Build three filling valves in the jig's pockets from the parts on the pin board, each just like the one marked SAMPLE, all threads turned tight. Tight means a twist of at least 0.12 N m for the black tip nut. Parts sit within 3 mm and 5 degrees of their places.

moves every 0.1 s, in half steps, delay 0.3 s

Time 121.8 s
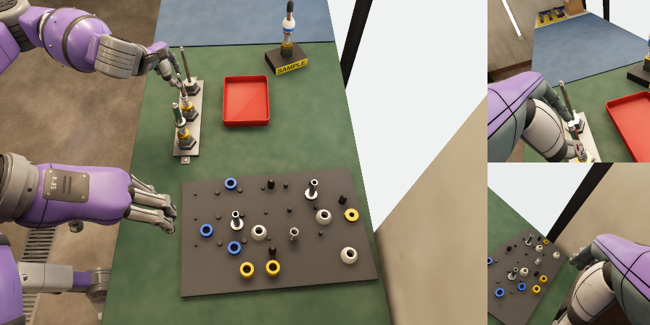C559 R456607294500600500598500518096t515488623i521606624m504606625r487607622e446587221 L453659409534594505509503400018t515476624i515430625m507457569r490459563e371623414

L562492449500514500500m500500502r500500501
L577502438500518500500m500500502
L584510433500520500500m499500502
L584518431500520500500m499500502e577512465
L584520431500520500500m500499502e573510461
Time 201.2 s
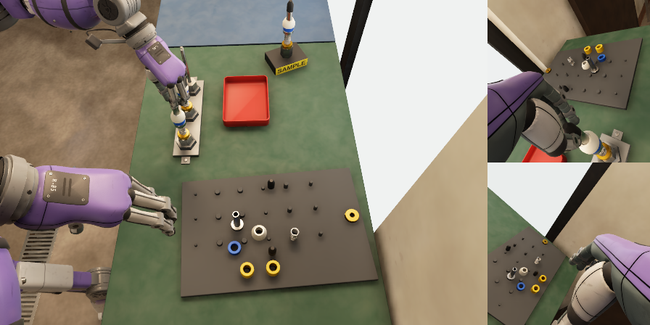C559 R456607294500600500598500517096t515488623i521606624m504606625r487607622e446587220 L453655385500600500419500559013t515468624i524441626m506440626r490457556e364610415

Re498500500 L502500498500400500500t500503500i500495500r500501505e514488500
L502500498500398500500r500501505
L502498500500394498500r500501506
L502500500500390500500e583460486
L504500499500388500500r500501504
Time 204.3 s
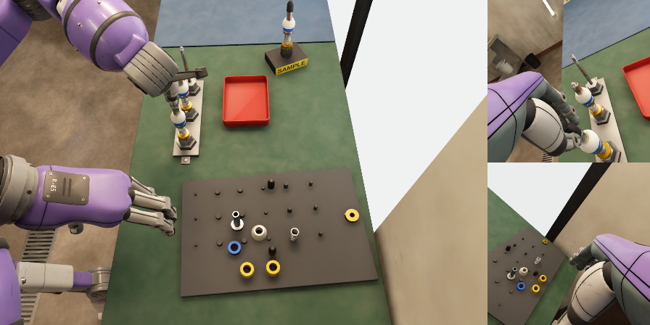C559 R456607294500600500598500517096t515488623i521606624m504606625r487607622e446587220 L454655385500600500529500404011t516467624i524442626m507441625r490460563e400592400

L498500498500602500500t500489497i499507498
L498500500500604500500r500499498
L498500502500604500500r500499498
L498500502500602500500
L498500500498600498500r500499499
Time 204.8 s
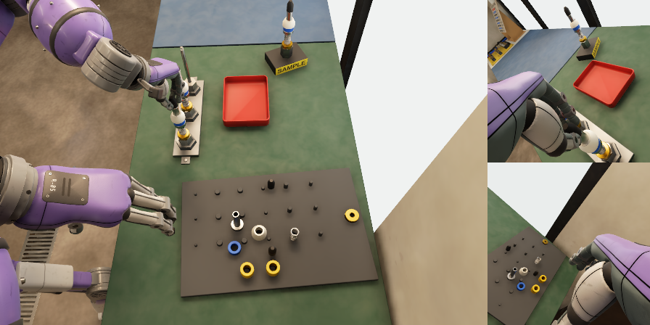C559 R456607294500600500598500517096t515488623i521606624m504606625r487607622e446587220 L453655384500600500450500413010t516467624i524442626m506442625r490459558e382597410

L498500502498598498500
L500500502498596500500
L500500502500596500500
L501500504500594500500
L501500504500596500500e528486495
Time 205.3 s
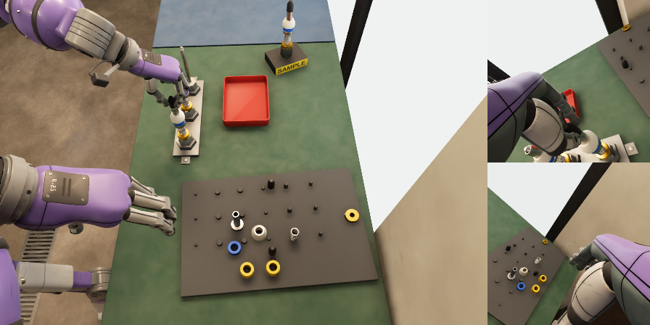C559 R456607294500600500598500517096t515488623i521606624m504606625r487607622e446587220 L453655384500600500401500488009t516466624i525443626m506442625r490457556e361609415

L502500502498584498500
L502500500498550498500
L500500498
hold
hold
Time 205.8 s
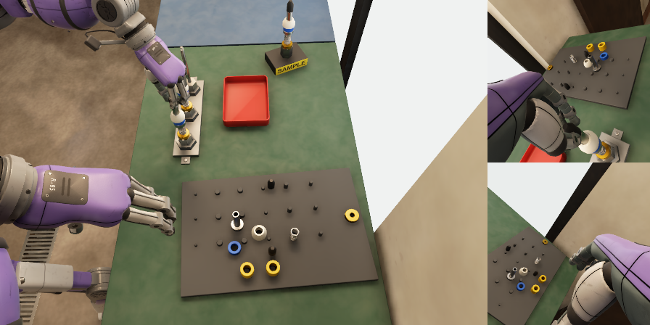C559 R456607294500600500598500517096t515488623i521606624m504606625r487607622e446587220 L453655385500600499427500568009t516466624i525443626m506442625r490457556e365608415

L500500500502494500500t499493498i499504499m500504499
L500500500502486500500t500498500i500501500m500501500
L500500500500464500500t500501500i500499500m500499500
L498500500500442500500t500501500i500499500
L498500500500424500500t501502500i500498500m500498500
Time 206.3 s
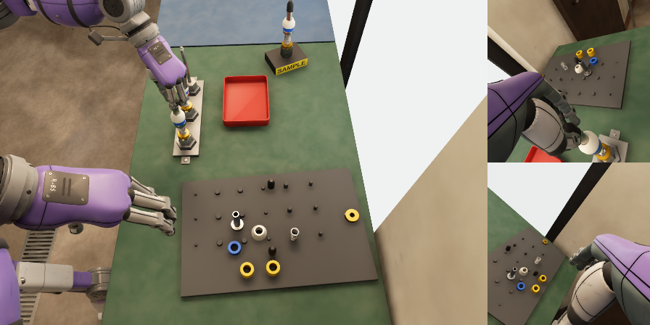C559 R456607294500600500598500517096t515488623i521606624m504606625r487607622e446587220 L453655385500600500428500569009t516466624i525443626m506441625r490457556e365608415

L500500498500412500500t501502500i500497500m500498500
L502500498500406500500t500505500i500492500m500495500r500501502
L502500498500400500500t500503500i499493500m500495499r500501505
L502500500500396498500t499502500m501495499r500503506
L502500500500392498500m501498500r500502506e569462488
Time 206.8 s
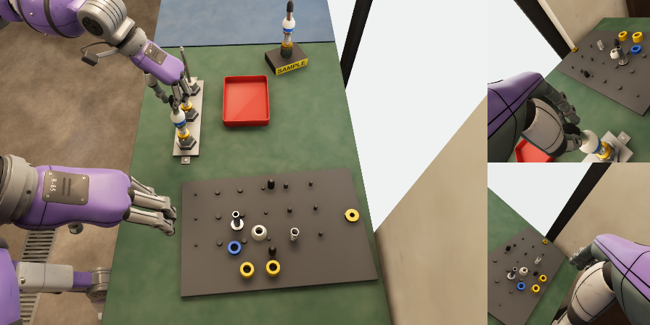C559 R456607294500600500598500517096t515488623i521606624m504606625r487607622e446587220 L453655385499600500403499523015t516469625i525440626m506438626r490457556e360610415

L502500500500388500500m501500500r500501505
L504498499500388500500m500501500
L502500500500388502500r500500502e607450462
L502500500500390502500
L502500500502388502500e597472451
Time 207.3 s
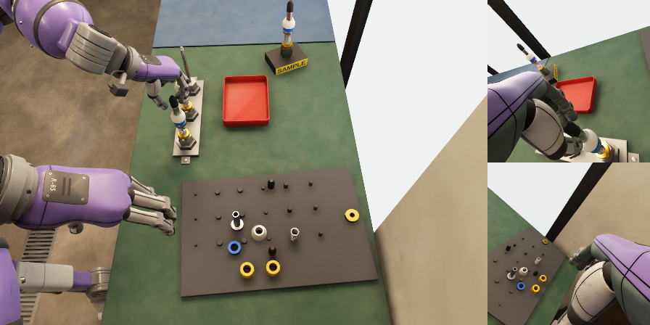C559 R456607294500600500598500517096t515488623i521606624m504606625r487607622e446587220 L453655385500600499424500435024t515472625i524434626m507433625r490460564e372604413

L500502500500388502500e586466445
L500500500500412502500e559468455
L500498500500456502500
hold
L500500500500500500500
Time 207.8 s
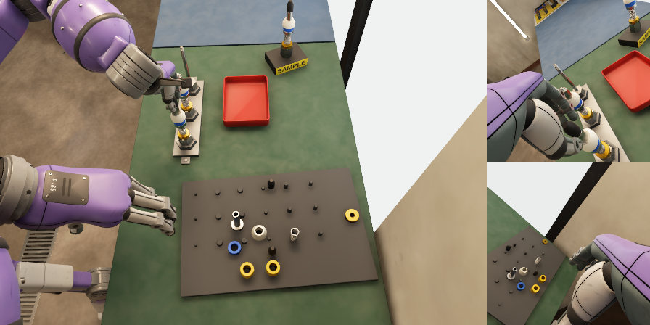C559 R456607294500600500598500517096t515488623i521606624m504606625r487607622e446587220 L454655384500600500514500401024t515473625i524433626m506433625r490460566e397594402

hold
Lt500495500i500507499m500505500
hold
L500500502t500495500i500506500m500505500
Lt500495500i500501500m500505500
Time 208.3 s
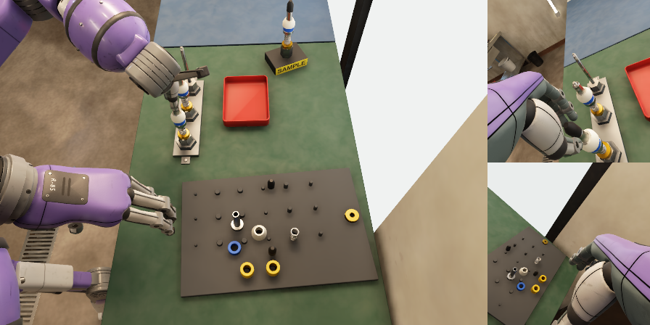C559 R456607294500600500598500517096t515488623i521606624m504606625r487607622e446587220 L454655384500600500533500406024t515472625i524434626m506434625r490460566e401592399

Lt500495500i500499500m500505500
Lt500499500i500501500m500501500
Lt500495498i499504499m500502498
Lt501492497i499506499m500504498r500500497
L500500500500504500500t501493498i499504499
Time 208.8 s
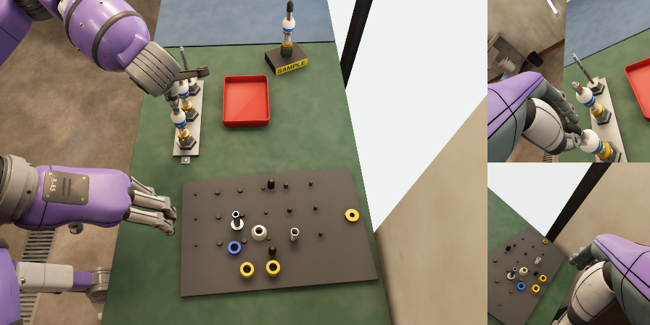C559 R456607293500600500598500517096t515488623i521606624m504606625r487607622e446587220 L454655385500600500533500406012t515467625i524439626m506440626r490460566e400592399

L500500500500510500500t501492498i499504499r500500497
L500500500500534500500r500500497
L500500500500570500500e456498526
L498500500500594500500r500499497
L498500498500602500500t500492497r500499497
L498502498498602500500t500490497i499505498m499504498
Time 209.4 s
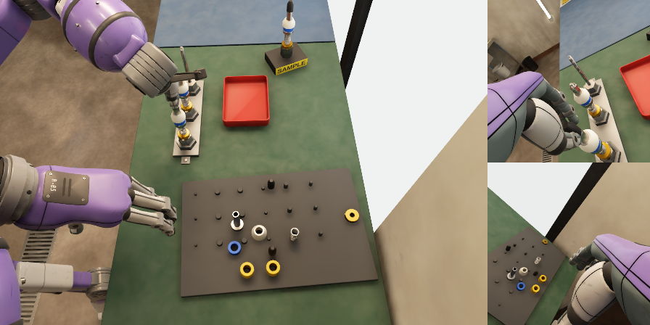C559 R456607293500600500598500517096t515488623i521606624m504606625r487607622e446587220 L454655385500600500522500403011t516466624i524440626m507441625r490460562e399592401

L500500500498604500500t500489497i499506498r500499498
L498500500500604500500t500489497r500499498
L498500500500604498500m500504498
L498500500500602498500r500499499
L498502502500602500500
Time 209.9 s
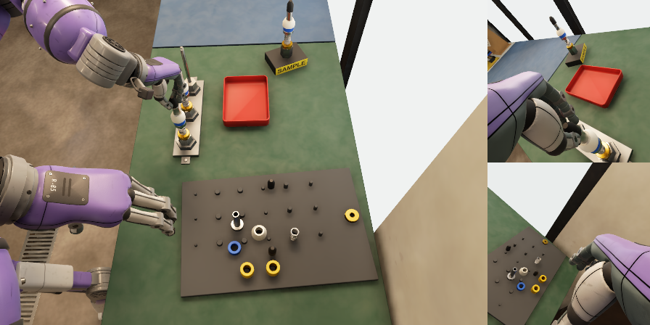C559 R456607294500600500598500517096t515488623i521606624m504606625r487607622e446587220 L453655384499600500438499422010t515466624i524440625m506441625r490459558e378599411

L498500502500600500500
L501500504498598500500
L501500504498596500500
L500500502500596500500
L502500500500588498500
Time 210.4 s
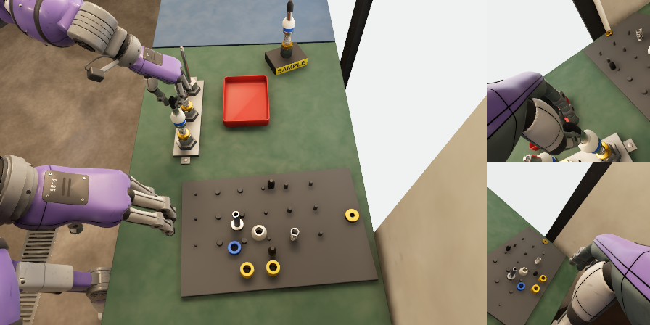C559 R456607294500600500598500517096t515488623i521606624m504606625r487607622e446587220 L453655385500600501400500503010t515466624i524440626m506441625r490457556e360609415

L502500498500554498500
hold
Lt499492497i499505498m500503499
L498500500t498493498i499504499m500502499
Lt499495498i500503499
